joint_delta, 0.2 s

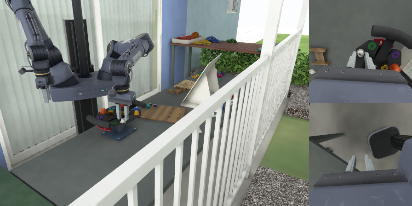R joints -13 12 -22 130 -25 38 118, 321 -262 159, 0 0 -100, -96 28 0, 27. L joints 0 75 46 54 -64 81 -6, 612 18 125, 0 0 -100, -76 -65 0, 25. Torso joints 537. Base. Camera 1523 -305 597, -81 43 -39, 47 88 0

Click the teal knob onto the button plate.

R500501500500500499500500 L514458507544515511511500 B500500500
